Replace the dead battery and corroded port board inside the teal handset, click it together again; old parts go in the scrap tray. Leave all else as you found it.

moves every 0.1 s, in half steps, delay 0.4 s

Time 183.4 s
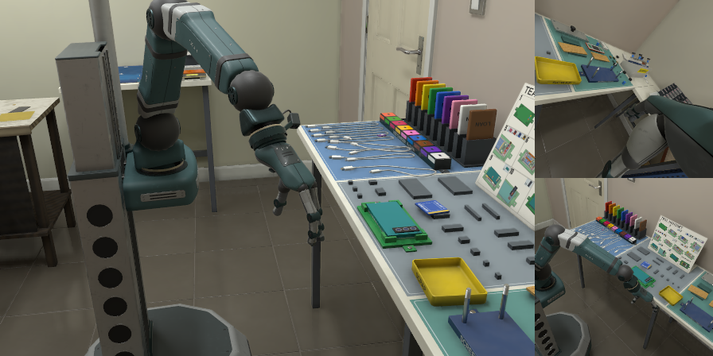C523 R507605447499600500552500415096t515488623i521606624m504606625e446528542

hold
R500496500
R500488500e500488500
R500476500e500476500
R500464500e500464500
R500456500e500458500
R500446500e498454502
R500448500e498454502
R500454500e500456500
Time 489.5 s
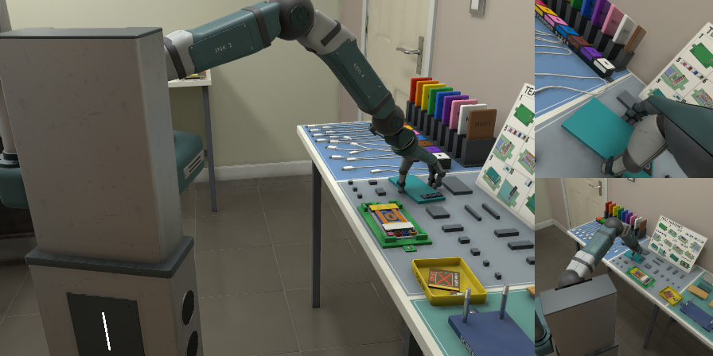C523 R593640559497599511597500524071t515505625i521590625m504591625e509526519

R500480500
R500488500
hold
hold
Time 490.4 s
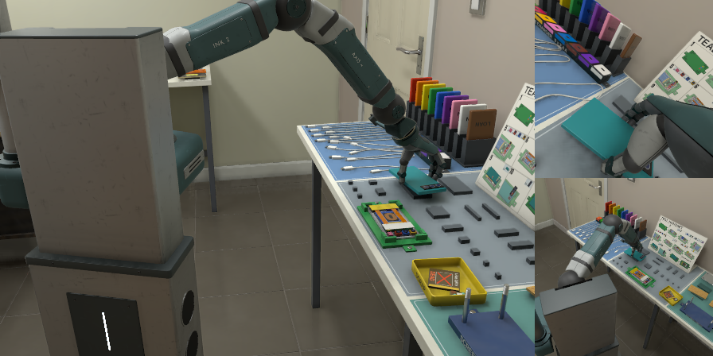C523 R593634559497599511597500524070t515505625i521590626m504590625e507522518

R462496436498504498500
R457498426496504501500
R453500419496506501500
R453500417496506499500
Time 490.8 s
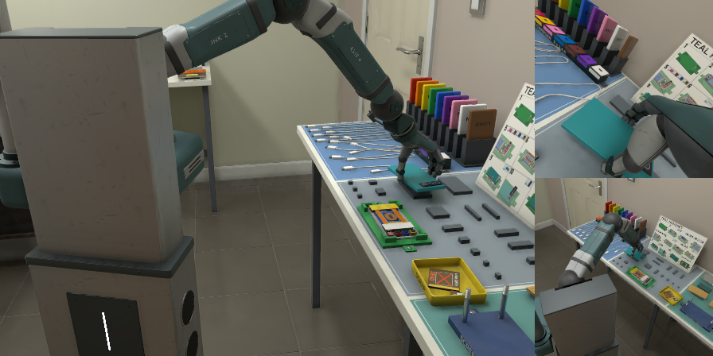C523 R590631555498599511597500523070t515505625i521590626m504590625e506518517

R453500417496506499500
R453500417494506501500
R453500417494508501500
R456500420496508501500
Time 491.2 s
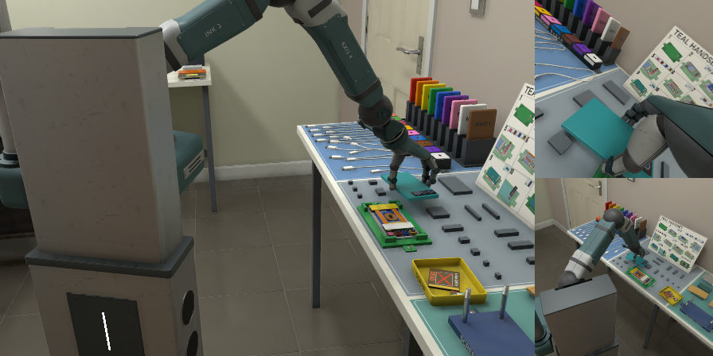C523 R582631539499600508598500519070t515505625i521590626m504590625e504510511

R461504430496506501500
R468506443496506501500
R481514463
R491520483
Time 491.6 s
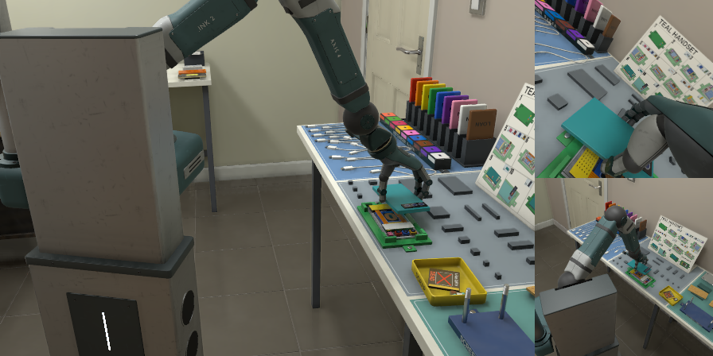C523 R572631523500600505599499514070t515505625i521590626m504590625e501503503

hold
hold
R500500498
hold
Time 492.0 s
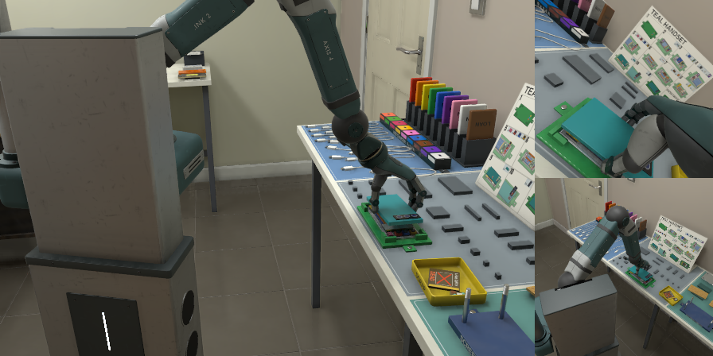C523 R566633513500600503599500511070t515505625i521590626m504590625e500500498

hold
hold
R500506500
R502512502
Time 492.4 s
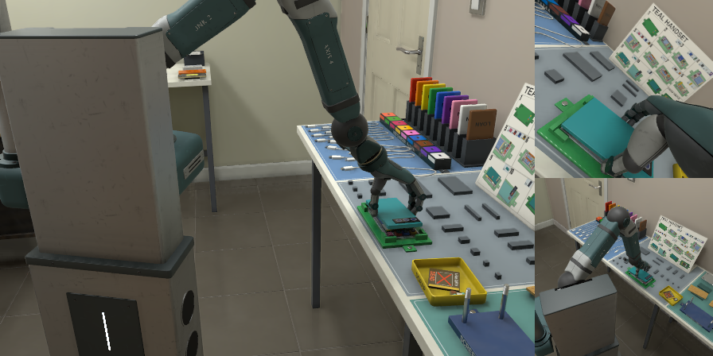C523 R566634512500600503599500511070t515505625i521590626m504590625e501502498

R502514502
R502510500
R500508498
R500508498
R500506500
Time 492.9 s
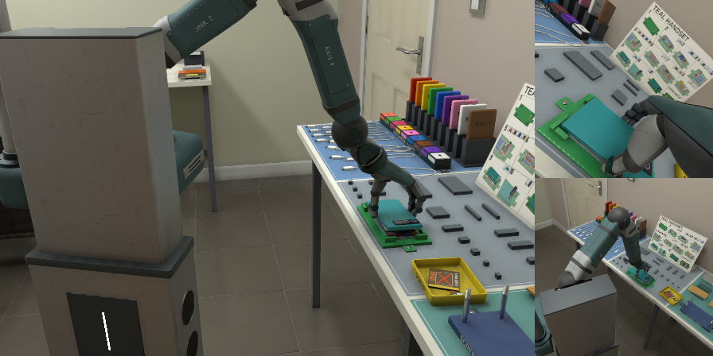C523 R566635512500600503599500511070t515505625i521590626m504590625e502503498

hold
R500500500500500500500
hold
R500502500t501528497i500482499m500490499
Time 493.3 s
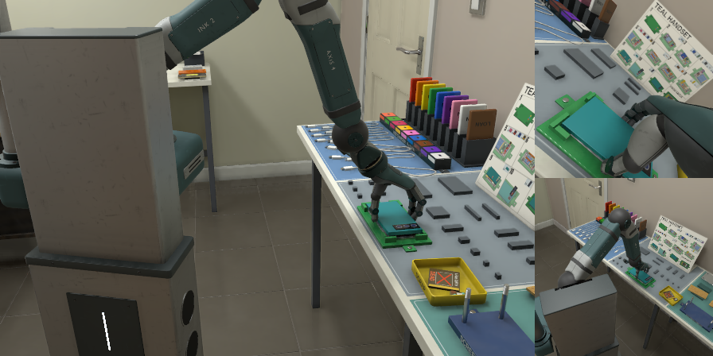C523 R566637512500600503599500511070t515504625i521590626m504590625e503504499

R500510500t501530497i500481499m500489499
R500518500
R500524500t502531497
R500530500
R498530498
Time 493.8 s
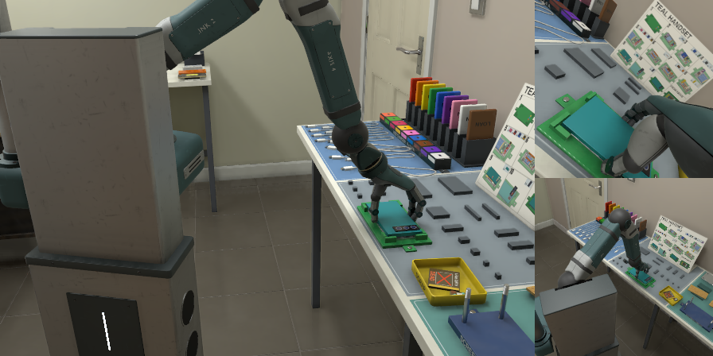C523 R566638512500600503599500511070t515504625i521589626m504590625e503505499

hold
R498528500
hold
R498526500
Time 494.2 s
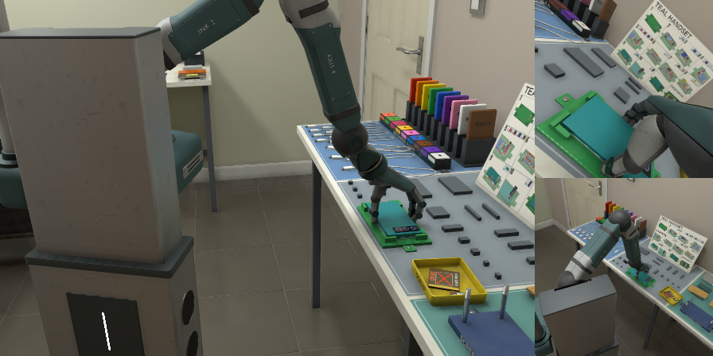C523 R567639512501600503599499510070t515503624i521588625m504589625e504506499

R498518500
R498510500
R498502500
R498498500
R498498500
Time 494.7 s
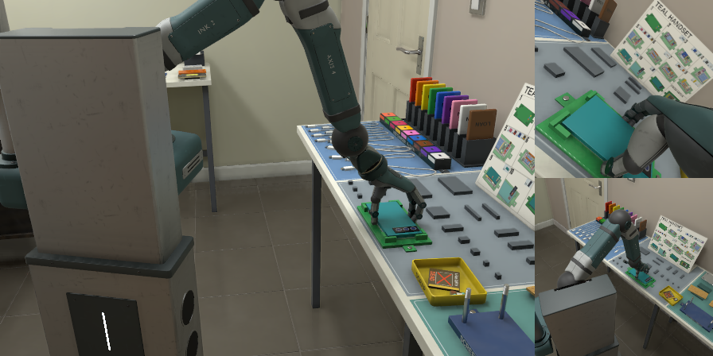C523 R567639512500600503599499510070t515503624i521588625m504588625e504506499

hold
R500498500
hold
hold
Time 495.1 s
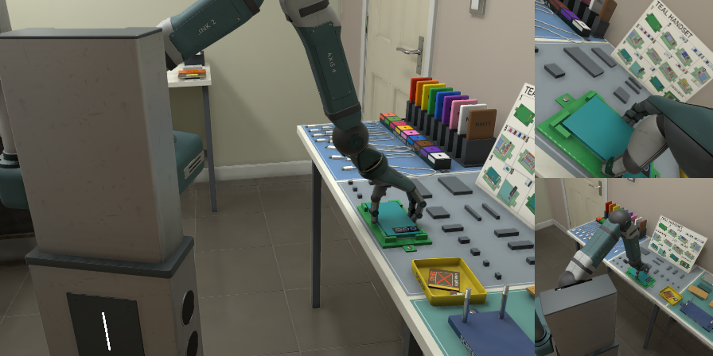C523 R567638512500600503599500510070t515504624i521588625m504589625e503505499

R500500500
Rt501523499i500486500m501492499
Rt500508500i500495500m500497500
Rt500499500i500501500m500501500
Rt500497500i500503500m500503500
Rt500495500i500505500m500505500
Rt500495500i500506500m500506500
Rt500497500
R500502500i500502500m500502500
R500500500
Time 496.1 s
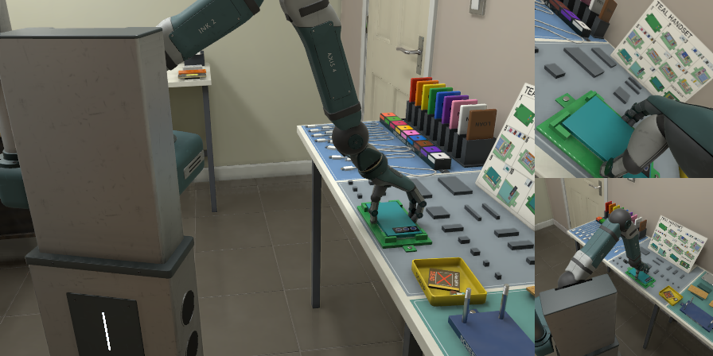C523 R567638512500600503599500511076t515501624i521591625m504591625e503505499

R500490500
R500480500
R498476500
R498478500
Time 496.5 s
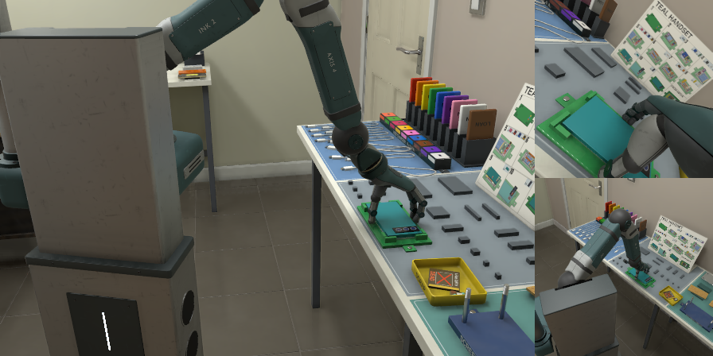C523 R567638512500600503599500511084t515497624i521596625m504596625e503505499

R500486500
hold
hold
R500500502t500506500i500494500m500494500
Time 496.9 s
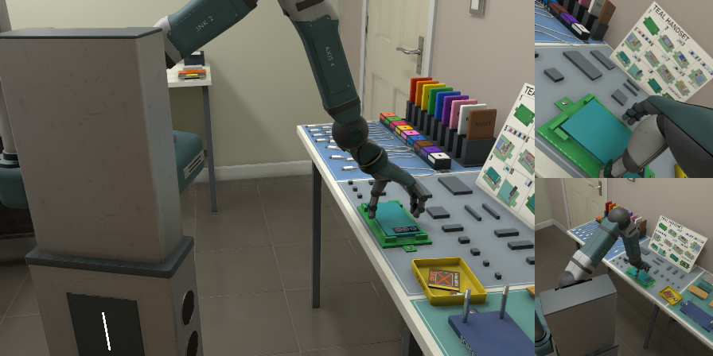C523 R566634512500600503599500511084t515497624i521596625m504596625e502503498

R499498506t500512500i500488500m500488500
R499498506500498500500t500512500i500489500m500488500
R501500504t500511500i500489500m500488500
R500500502t500503500i500498500m500499500
Rt501512499i500492499m500496499
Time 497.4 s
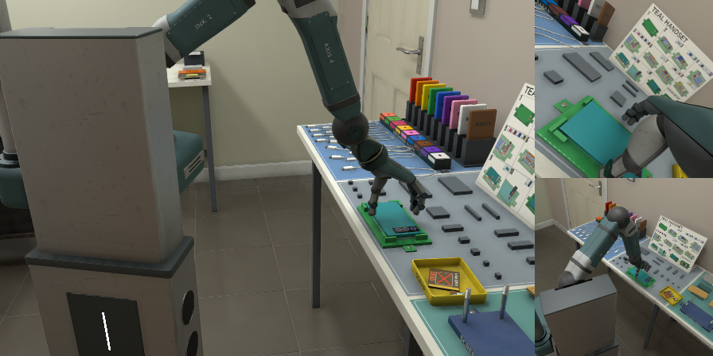C523 R566633513500600503599500511078t515500625i521593626m504594625e500501498

Rt500503500i500495500m500495500
Rt500503500m500495500
Rt500501500m500499500
Rt500508499i500495499m500499499
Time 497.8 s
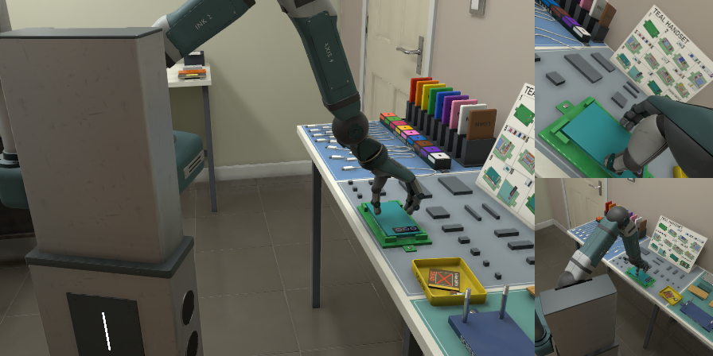C523 R566633513500600503599500511056t515511625i521582626m504583625e500501499

R500502500t500499500i500499500m501500500
R500510500t500503500i500498500m500497500
R500518500t500497501i500502501m500499501
R500522500t500499500m500499500
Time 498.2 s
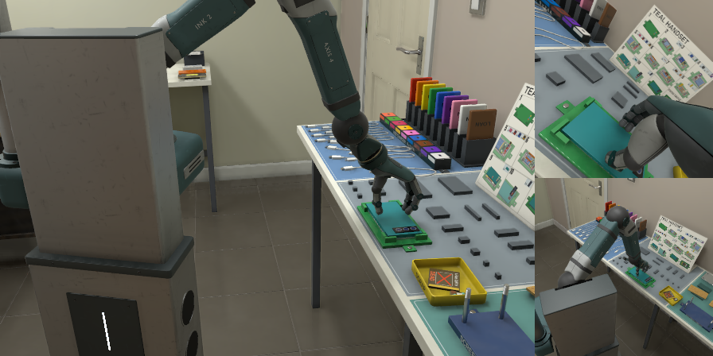C523 R566633513500600503599500511047t515516624i521577625m504578625e500501499

R500522500
R498526500
R498532500
R498526498i500503500m500502501
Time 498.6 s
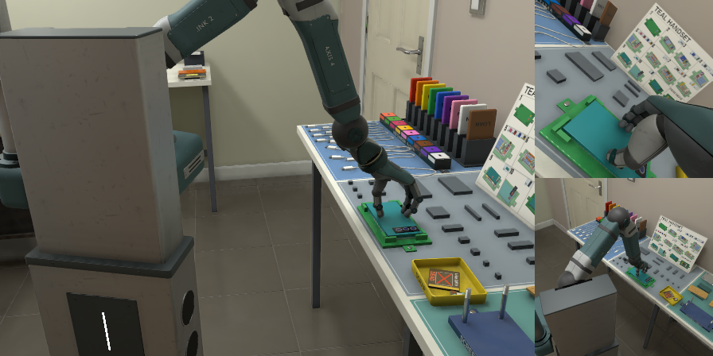C523 R566635513500600503599500511043t515518624i521576626m504576625e501503499

R496516499
R496502499i501504500
R496488499t501501501i501504500m500502501
R498480498m500502501
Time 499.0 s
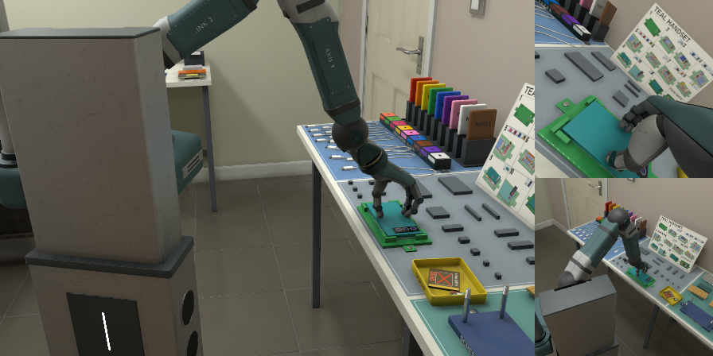C523 R567636514500600504599499511044t515516624i521574625m504575625e502504499

R500478500i500499500m500501500
R500488500m500499500
R500494500t500494500i500504500m500505500
Rt500482500i500517500m500517500
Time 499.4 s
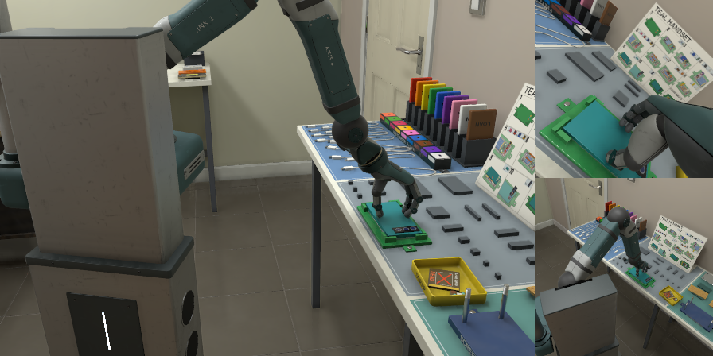C523 R566634513500600503599500511046t515517624i521578625m504577626e501503499

R500498500t500479500i500518500m500520500
Ri500515500
hold
hold
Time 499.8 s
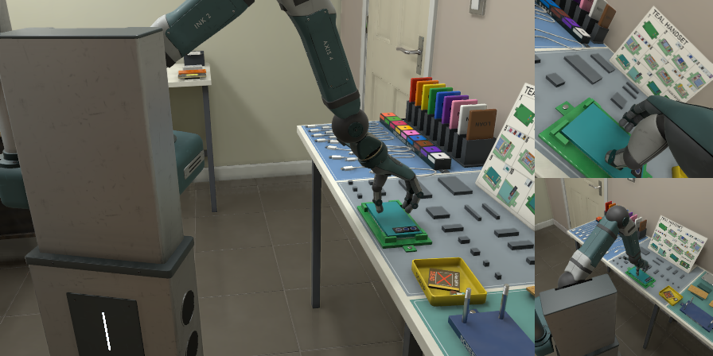C523 R566632513500600503599500511050t515515625i521580625m504580626e500500499

hold
hold
R500510498
R499518496
R501522496
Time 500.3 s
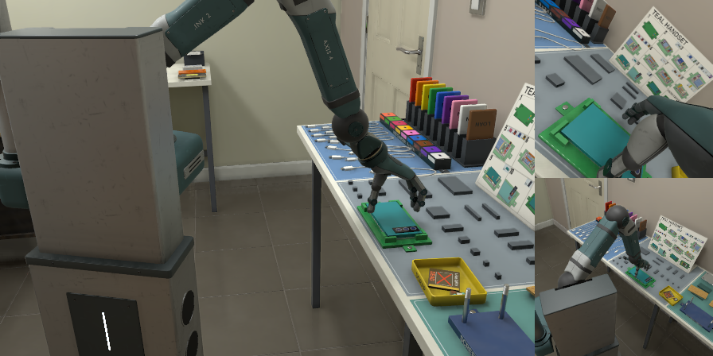C523 R566632513500600503599500511088t515495625i522598626m504598626e500500499

R502522498500502498500
R500520498
R500516498
R500512498
hold
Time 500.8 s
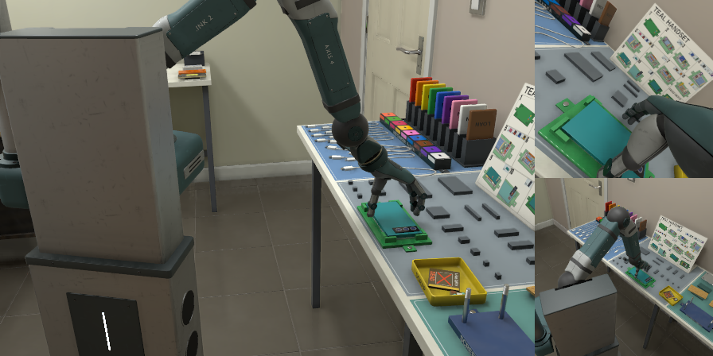C523 R566635513500600503599500511088t515495625i522598626m504598626e501502499

hold
R500500500t500504500i499496500m500496500
hold
Ri500496500m500496500
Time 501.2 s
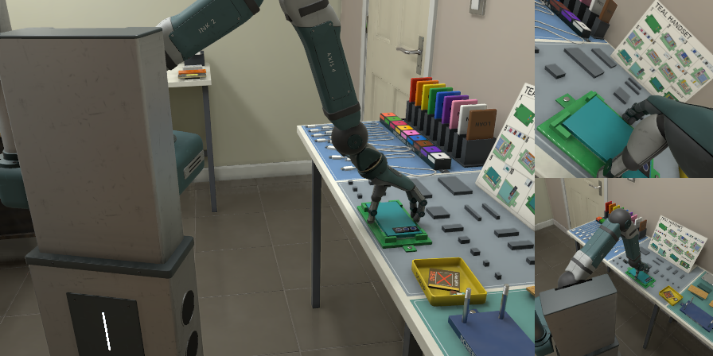C523 R566638512500600503599499511088t515495625i522598626m504598626e503505499

Rt500503500i500496500m500496500
Rt500503500i500496500m500496500
Ri500496500m500495500
Rt499503500i500496500m500495500
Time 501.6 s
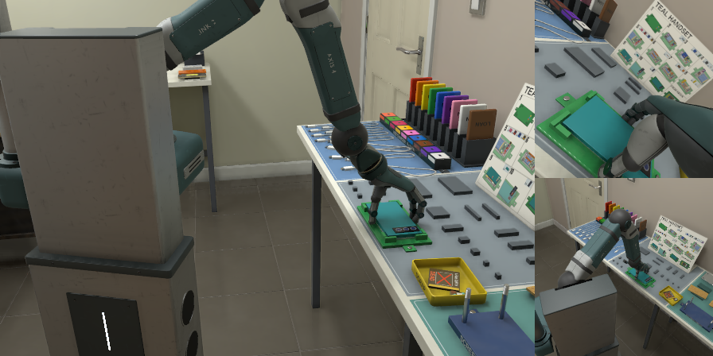C523 R567638512500600503599499511081t516499625i521594626m504595626e503505499

Rt499498500i500501500m500500499
Rt500509500i500494500m500497499
Rt501521500i500487500m500494499
Rt501530498i500481499m500490499
Rm500490499
Rt501529497i499480499m500488499
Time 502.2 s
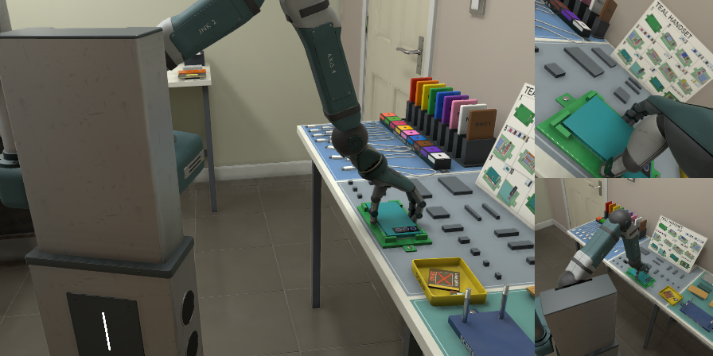C523 R567638512500600503599499511075t515501625i521591626m504590625e503505499

hold
R500500500500500500500
hold
R500498500
R500496500
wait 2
Rt501515500i500490500m500494500
R500500500t500501500i500500501m500499500
Rt500498500i500502500m500502500
R498498500t500496500i500504500m500504500
R498488500t500493500i500508499m500509500
R498476498t500497500i500504500m500504500
R496464499t500489498i500511499m500513500
R491456495500502500500i500509499
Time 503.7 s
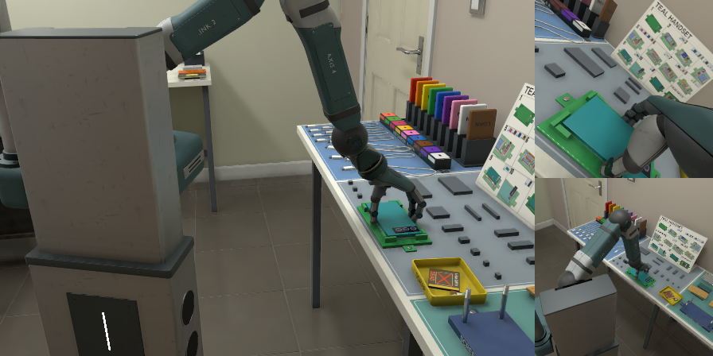C523 R567638512500600503599499511074t515501624i521590626m504591625e503505499

R481448493
R469444487502504502500i500503500
R459440485502504502500t500499500
R454438482502504502500
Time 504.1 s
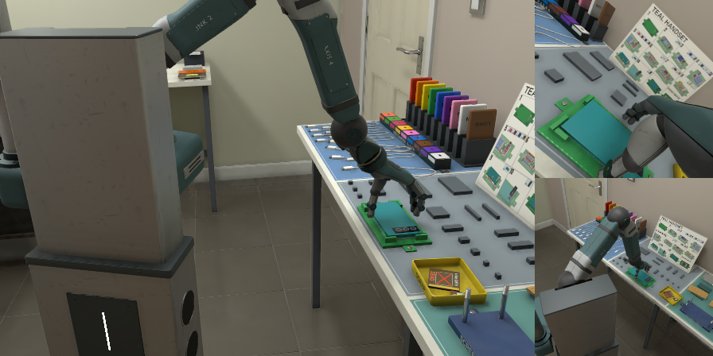C523 R566633512501600503599499511093t515493624i521601625m504601626e501502498

R458444483500504502500
R465452486500504502500
R476466490
R484478493500502500500
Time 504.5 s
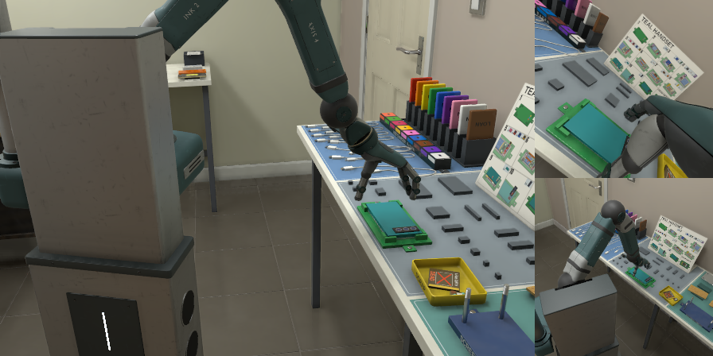C523 R559621510500600504600499508096t515487623i521605624m504606625e492492496

R493488495
R498496498
hold
hold
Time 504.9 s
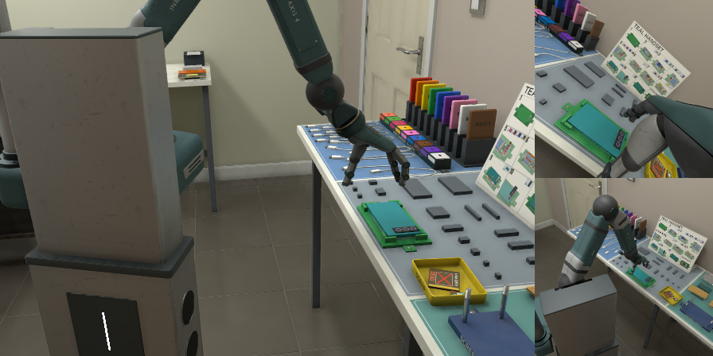C523 R553612507500600505600500506096t515488623i521604625m504606625e482483494

hold
hold
hold
hold
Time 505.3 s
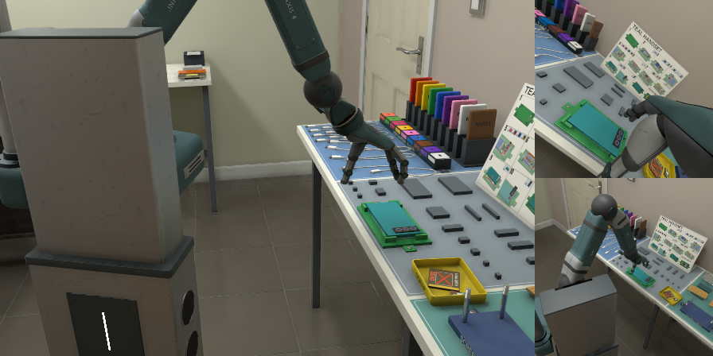C523 R552611507500600505600500505096t515488623i521604625m504606625e480482494

hold
hold
hold
hold
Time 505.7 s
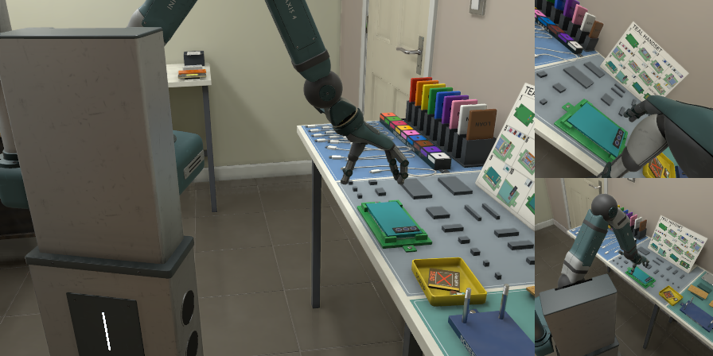C523 R552611507500600505600500505096t515488623i521604625m504606625e480482494

hold
hold
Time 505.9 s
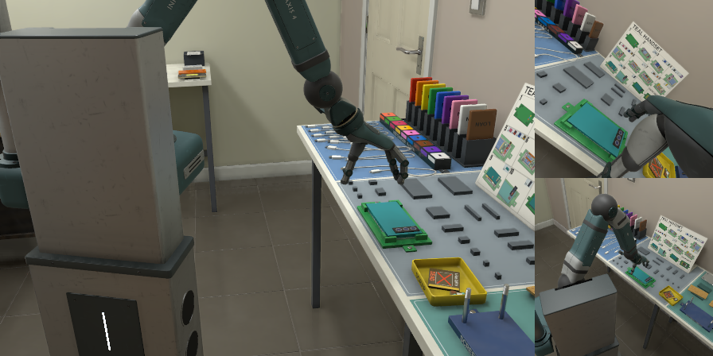C523 R552611507500600505600500505096t515488623i521604625m504606625e480482494

hold
hold
hold
hold
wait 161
done
